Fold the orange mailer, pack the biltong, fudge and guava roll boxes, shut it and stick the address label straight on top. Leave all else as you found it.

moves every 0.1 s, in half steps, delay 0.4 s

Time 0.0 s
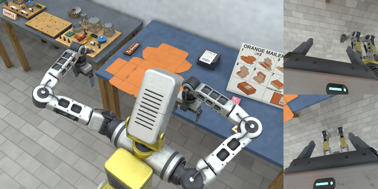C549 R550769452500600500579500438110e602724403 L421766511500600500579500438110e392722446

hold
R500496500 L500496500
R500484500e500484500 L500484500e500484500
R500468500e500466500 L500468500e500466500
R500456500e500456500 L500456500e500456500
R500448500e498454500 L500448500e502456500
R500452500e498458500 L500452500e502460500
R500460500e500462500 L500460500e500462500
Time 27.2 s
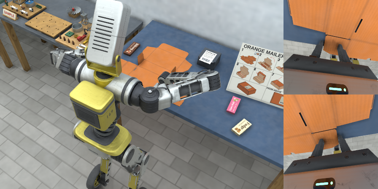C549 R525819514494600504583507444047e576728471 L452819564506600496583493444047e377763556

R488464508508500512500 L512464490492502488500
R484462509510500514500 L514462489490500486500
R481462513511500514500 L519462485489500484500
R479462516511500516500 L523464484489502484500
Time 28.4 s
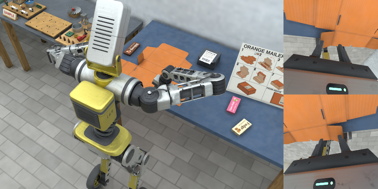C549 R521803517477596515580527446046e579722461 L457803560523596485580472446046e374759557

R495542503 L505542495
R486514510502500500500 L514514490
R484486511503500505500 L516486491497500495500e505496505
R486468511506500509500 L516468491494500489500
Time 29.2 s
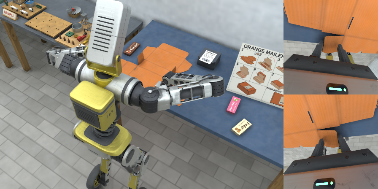C549 R524813515481597513581523446046e579727462 L454813562520597487581476446046e373761555

R458472529511500516500 L542474471489500484500
R458486527508500514500 L542484471490500486500
R458500527506500511500 L542500471492500490500
R460512527505500507500 L540512473495500493500
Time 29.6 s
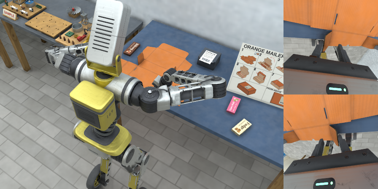C549 R517803519468592522577539449046e580725458 L460804558532592479577462448046e372759555

R463522525503500505500 L537524475497500495500
R467532522502500502500 L530532479
R477536516e488522532 L521536484
R486538510e489520524 L514536489
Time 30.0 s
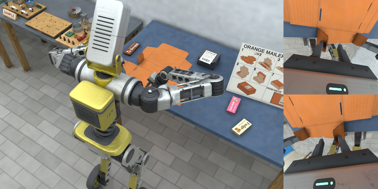C549 R508801525460588527573548451046e579727463 L470801552540588473573452451046e376762556

R491534506e493516517 L509534494
R493526505 L509526496
R495520503 L507522497
R498516502 L502518498
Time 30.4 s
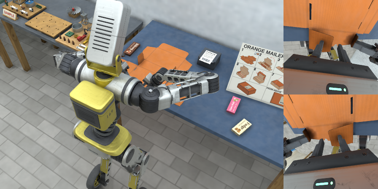C549 R502808530459587528572550452046e576731471 L476808547541587472572450452046e381768555

R500510500
R498502502498500498500 L502502498
R495472503494500491500 L505472497506500509500
R495436503487500481500 L505436497513500519500
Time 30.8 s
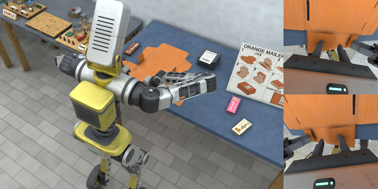C549 R500813531459587528572550452046e574735474 L477813547541587472572450452046e383771554

R507416495479500470500 L493418505521500530500
R518424493476500465460e469414547 L479422512525504537540
R516454523487500481460 L472444519523518529540
R506488562502500502472 L468466518517536518530
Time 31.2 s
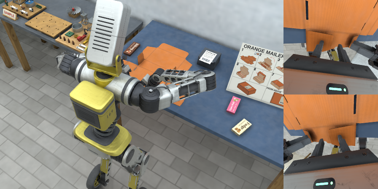C549 R500809531463590525574544450046e573733476 L478809546537590475574455450046e385771555

R491516588511500518500 L473486513511550508500
R481530600516500523500 L482496509507558503500
R478534606517500526500 L485500505508560502500
R481532600517500526500 L485500505508562502500
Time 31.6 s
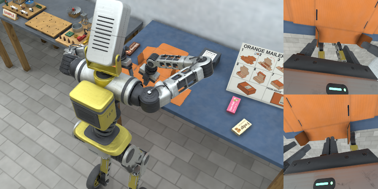C549 R503797534479597515580525446000e568719485 L473795549515598489576481438086e396764563

R490520561513500517500 L485502505508562502500
L484504507508560502500
R500500502 L485502505508560502500
R500500500 L485502505508562502500
